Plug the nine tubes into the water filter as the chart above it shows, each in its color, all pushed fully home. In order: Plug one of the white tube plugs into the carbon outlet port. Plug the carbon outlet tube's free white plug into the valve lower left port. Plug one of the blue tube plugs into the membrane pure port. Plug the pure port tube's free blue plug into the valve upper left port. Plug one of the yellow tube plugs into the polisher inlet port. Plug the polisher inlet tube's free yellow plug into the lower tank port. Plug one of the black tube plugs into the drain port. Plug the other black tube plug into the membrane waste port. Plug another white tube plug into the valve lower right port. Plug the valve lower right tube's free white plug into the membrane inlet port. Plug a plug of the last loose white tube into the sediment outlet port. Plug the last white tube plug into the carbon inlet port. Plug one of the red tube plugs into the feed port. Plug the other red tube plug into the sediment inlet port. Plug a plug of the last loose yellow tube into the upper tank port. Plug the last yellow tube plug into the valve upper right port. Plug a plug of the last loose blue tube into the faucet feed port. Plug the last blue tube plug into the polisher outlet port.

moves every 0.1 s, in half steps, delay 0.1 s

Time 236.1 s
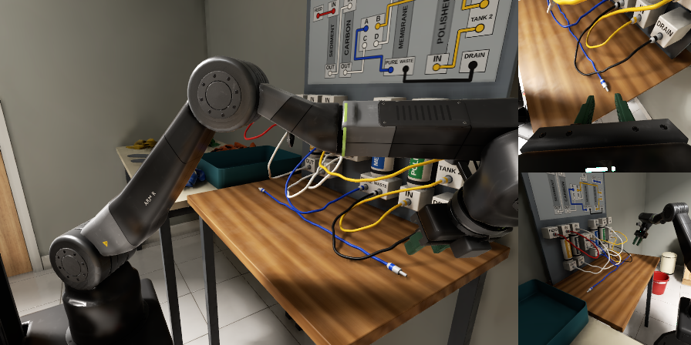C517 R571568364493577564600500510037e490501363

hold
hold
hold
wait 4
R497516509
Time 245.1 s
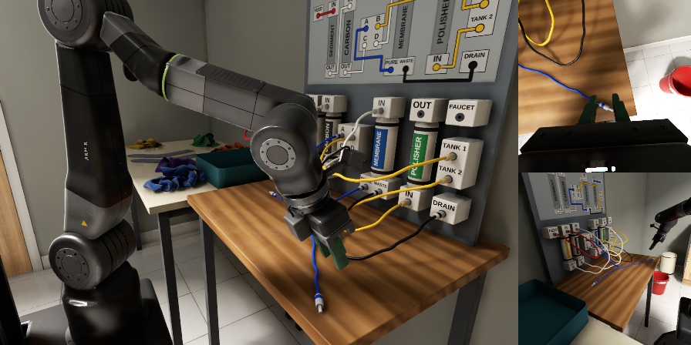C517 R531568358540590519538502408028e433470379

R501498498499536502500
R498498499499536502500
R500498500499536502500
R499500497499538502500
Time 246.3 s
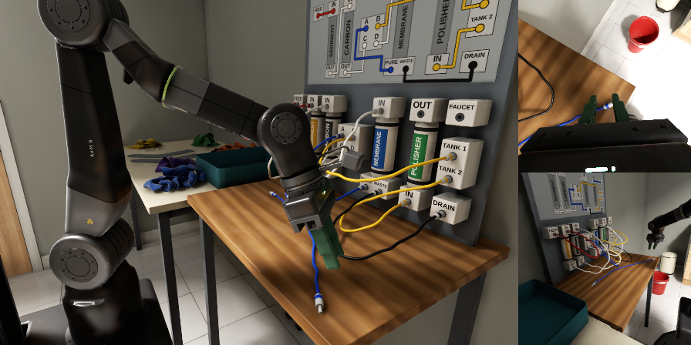C517 R531568356537591482456500410028e430469383

R496504499496536499500
R496504501496536499500
R496504501496536499500
R494504500494536498500
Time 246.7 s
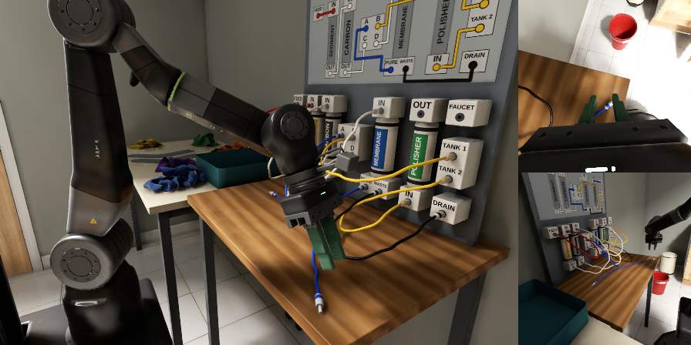C517 R530569356531590469433498426028e433470384

R494506500492536497500
R493506502492536497500
R493506502493536495500
R493506502493536495500
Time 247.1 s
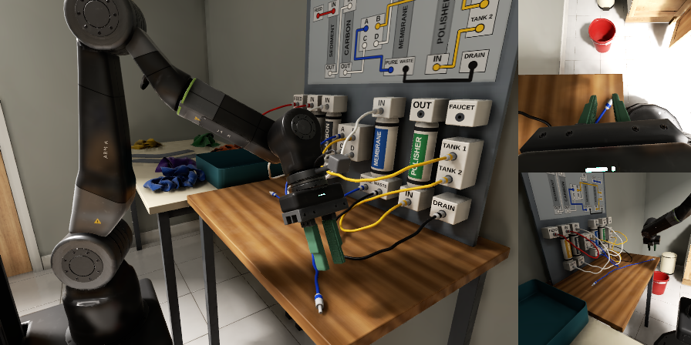C517 R529570356523587457415496447028e438471386

R493508502492536497500
R493508502491536497500
R493508502491534497500
R490508503491534497500
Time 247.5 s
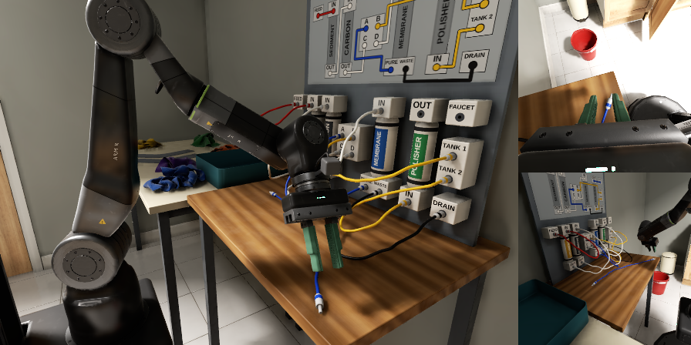C517 R528572356512584447404496473028e444472388

R490508503489534496500
R490508503489534496500
R490508503489532494500
R490506503491526497500
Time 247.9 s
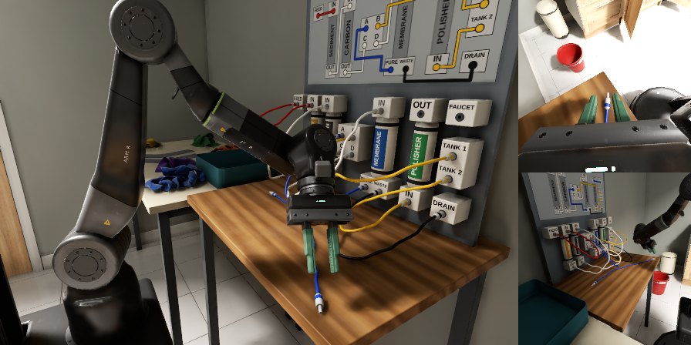C517 R526574357499579439400498499028e451475390

R492504504494518498500
R497502501498510499500
hold
hold
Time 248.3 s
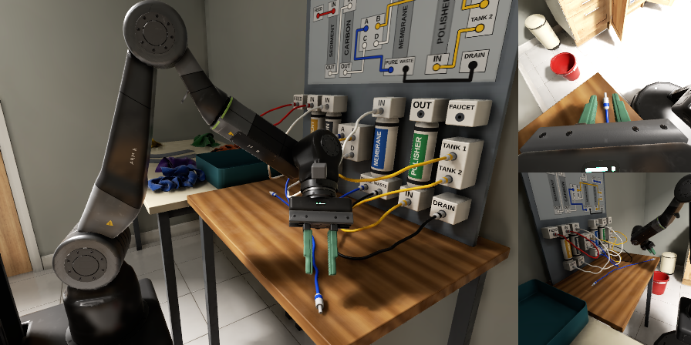C517 R525575357493577436401500511028e455477392

hold
hold
R496514499
R496530499
R496542499500502500500
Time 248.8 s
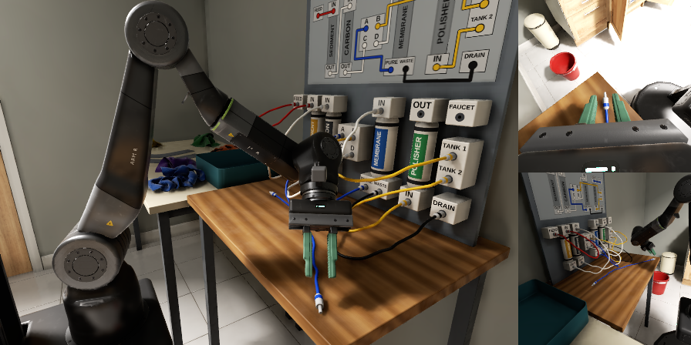C517 R525577357493577436401500511028e456477392

R498548499
R498542499500502500500
R498532499
R498518499
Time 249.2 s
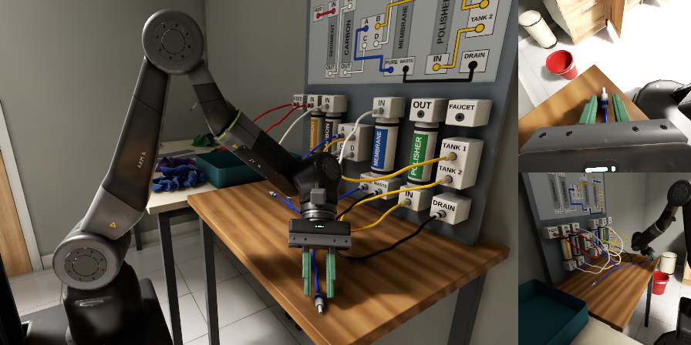C517 R525587357492576436401500512028e462480393

R498508499
hold
hold
R497500501500500500472
hold
